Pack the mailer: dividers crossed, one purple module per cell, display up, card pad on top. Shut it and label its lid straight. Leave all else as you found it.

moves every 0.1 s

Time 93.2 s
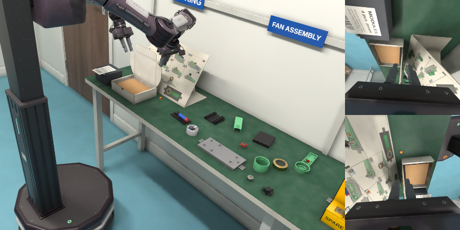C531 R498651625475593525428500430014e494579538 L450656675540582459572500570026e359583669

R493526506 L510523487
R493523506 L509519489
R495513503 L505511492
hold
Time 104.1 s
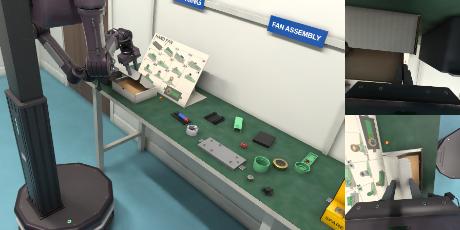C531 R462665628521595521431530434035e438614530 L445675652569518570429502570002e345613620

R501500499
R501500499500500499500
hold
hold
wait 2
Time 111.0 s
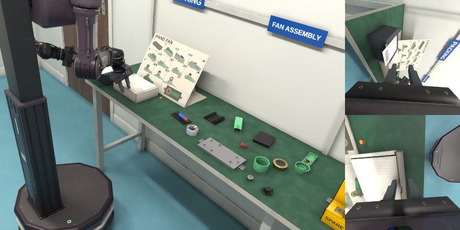C531 R453687620521595521431530434031e430614522 L397663652594523526519403518030e305579650

hold
hold
L501500498
hold
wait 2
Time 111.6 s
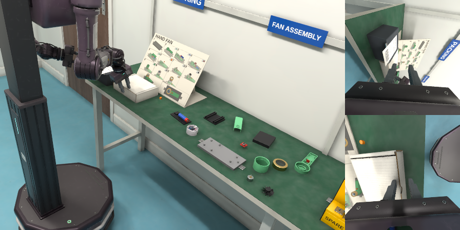C531 R453687620521595521431530434031e430614522 L397663652594523526519403519030e305579650

Re506500501
R501500499e520500497 Le503500503
Re530499495
R501500499e531497497 L500499499501500500500
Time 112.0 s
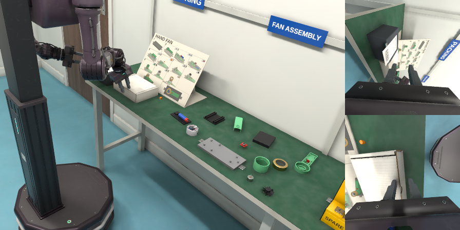C531 R453687620522595521431530434030e437614521 L397663652594523526518403519030e306579651

Re529496499
Re528495501
Re527495503
Re526494505
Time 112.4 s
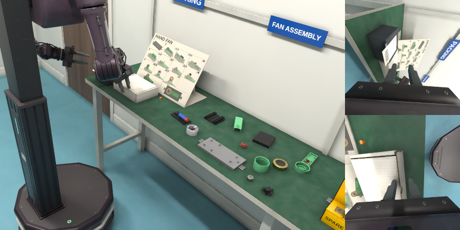C531 R453687619522595521431530434030e450612521 L397663652594523526518403518030e306579651

Re526493507
Re525492509
Re524491511
Re523490513
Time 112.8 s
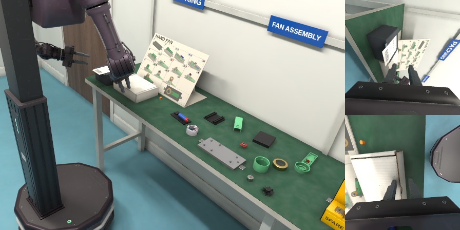C531 R453687619522595521431530434030e461608524 L397663652594523526518403518030e306579651

R500500500500500500500e523489516
Re523488518
Re523486520
Re522484521
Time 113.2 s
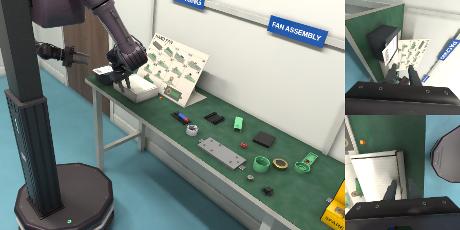C531 R453687620522595521431531434030e472602532 L397663652594523526518403518030e306579651

Re521483523
R499500499e520481525
R500492499e515485518 L502507498
R500479499e508492504 L505519497
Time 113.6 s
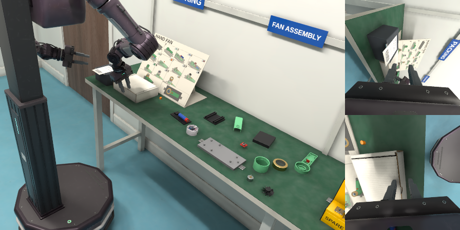C531 R453686620522595521431531434030e480595541 L398664652594523526519403518030e306580650

R507469497500500504500e508494491 L508526497
R520466494501499509500 L510528497
R530470492502498514500 L513524499
R536476492502498516500 L515516501
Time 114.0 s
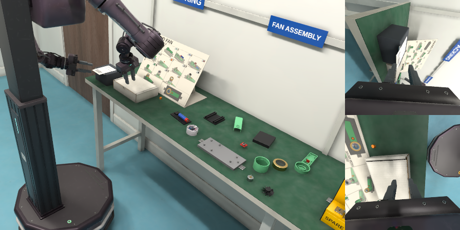C531 R459674618513597522430525433030e486590533 L401675652594522526518403518030e312590644

R538480492502498517500 L516510503
R537480492502498518500 L515506504
R532481492502498516500 L511503502
R527484493502498513500
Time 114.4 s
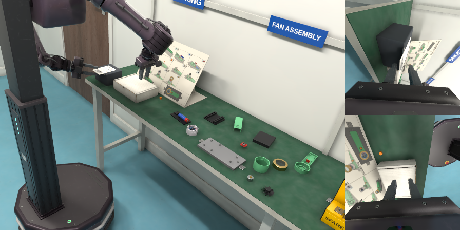C531 R476665615486596524427507432030e493582525 L408679654594523526518403518030e316594643

R517490495501499508500
R506496498
R500499499500500501500
hold
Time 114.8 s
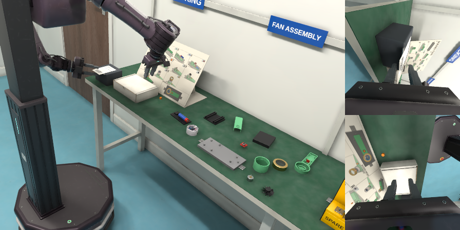C531 R482661614476594525428500431030e494580525 L409679654594523526518403518030e316594643

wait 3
R499500499
hold
hold
L500499500500500500470
hold
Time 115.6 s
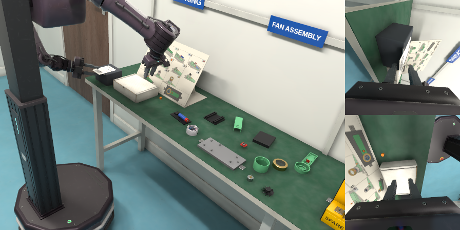C531 R482661614476594525428500431030e494580525 L409679654594523526519403518030e316594643

hold
hold
hold
hold
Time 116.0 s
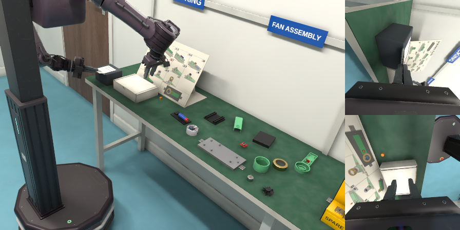C531 R482661614476594525428500431030e494580525 L409679654594523526518403518000e316594644

hold
L498493498
L496482496
L494474494
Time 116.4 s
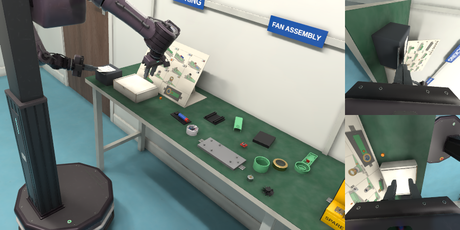C531 R482662614476594525428500431030e494580525 L408675653594523526519403518000e314591645

L494469494
L501468492
L512469488
L526473484
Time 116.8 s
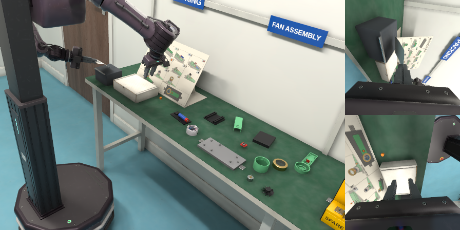C531 R482661614476594525428500431030e494580525 L409662650594523527519403518000e309583650

L538479480
L544486479e517517498
L546493477e522523495
L545501478
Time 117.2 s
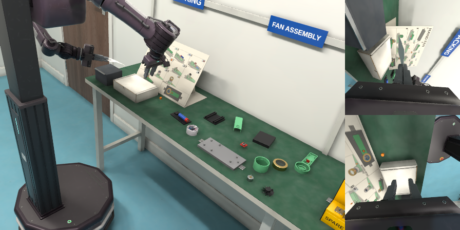C531 R482662614476594525428500431030e494581525 L429656642594523527519403518000e316589650

L544508478
L543514479
L541519480500501500500
L535518483
